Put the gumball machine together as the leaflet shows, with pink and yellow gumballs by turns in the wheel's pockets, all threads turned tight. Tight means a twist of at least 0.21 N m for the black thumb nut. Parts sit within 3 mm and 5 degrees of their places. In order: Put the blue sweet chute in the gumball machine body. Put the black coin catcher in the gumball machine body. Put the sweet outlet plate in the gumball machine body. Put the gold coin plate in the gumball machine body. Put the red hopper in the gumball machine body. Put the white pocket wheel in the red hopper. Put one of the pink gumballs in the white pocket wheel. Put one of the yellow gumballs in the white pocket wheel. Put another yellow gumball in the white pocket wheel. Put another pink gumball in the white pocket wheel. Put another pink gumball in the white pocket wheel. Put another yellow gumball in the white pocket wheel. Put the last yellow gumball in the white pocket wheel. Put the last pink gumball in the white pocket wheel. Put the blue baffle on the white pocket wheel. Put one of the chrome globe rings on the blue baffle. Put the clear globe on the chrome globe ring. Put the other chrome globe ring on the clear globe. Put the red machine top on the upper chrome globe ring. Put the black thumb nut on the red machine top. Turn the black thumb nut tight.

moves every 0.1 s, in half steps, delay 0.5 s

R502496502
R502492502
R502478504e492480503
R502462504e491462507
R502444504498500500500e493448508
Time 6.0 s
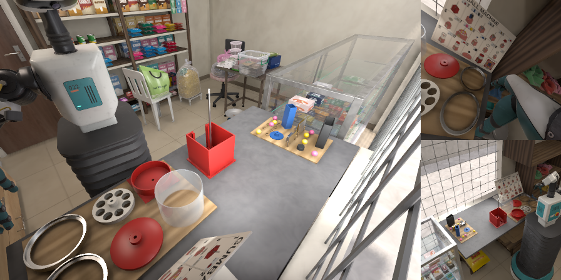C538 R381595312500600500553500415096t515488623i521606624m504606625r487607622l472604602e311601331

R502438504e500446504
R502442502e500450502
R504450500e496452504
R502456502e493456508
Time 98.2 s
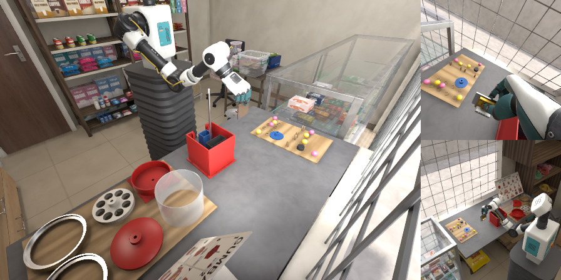C538 R530594434518597519573500432000t515536624i516558625m507545563r490543556l478542551e457588489

B496494502
hold
hold
hold
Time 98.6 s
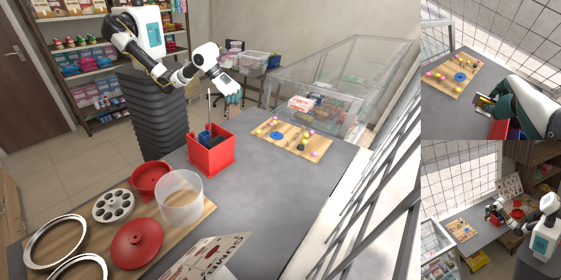C538 R521594433517597520575500434000t515536624i516558625m507545563r490543556l478542551e444588485

hold
hold
hold
hold
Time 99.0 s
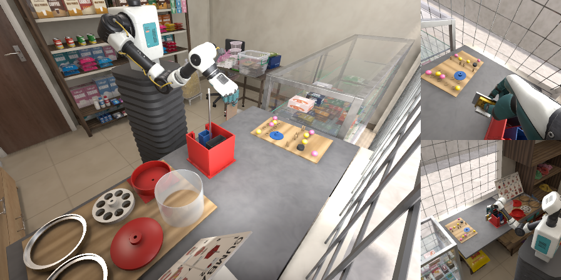C538 R520594433517597519575500434000t515536624i516558625m507545563r490543556l478542551e442588485

hold
hold
hold
R494494502
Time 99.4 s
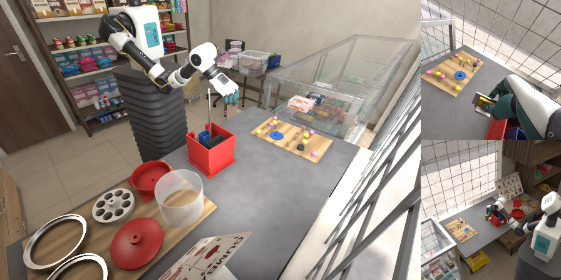C538 R520594432517597520575500434000t515536624i516558625m507545563r490543556l478542551e442588484

R469484490498504498500
R438476475498506498500
R411474463498510498500
R397480456500512500500
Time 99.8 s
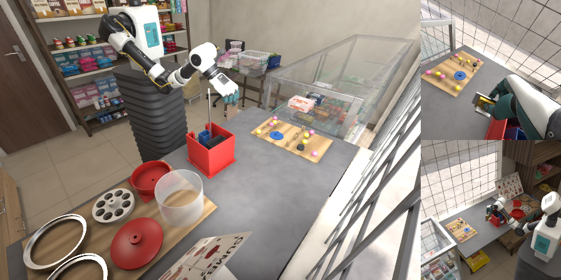C538 R520594433517597520575500434000t515536624i516558625m507545563r490543556l478542551e442588484

R392488447500512500500
R398492444500512500500
R414502449500510502500
R435510459502508502500
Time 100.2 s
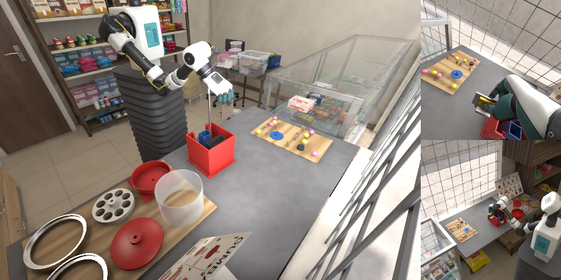C538 R510591428519597518573498432000t516536624i516558625m507545563r490543556l478542551e437592481

R464508479
R486500495
hold
hold
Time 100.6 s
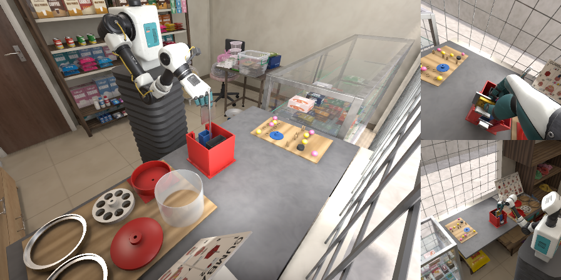C538 R492590418521597516567498426000t516536625i516558625m507545563r490543556l478542551e425597471

R500496502
R498498502
R498504500498500500500
R500508502
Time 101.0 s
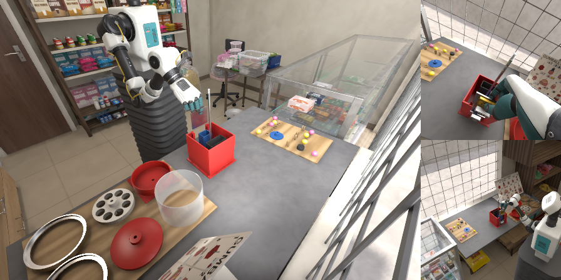C538 R485592414520597517566499425000t516536625i516558625m507545563r490543556l478542551e415599464

R500508502498498500500
R500508502
R500508502
R500508504
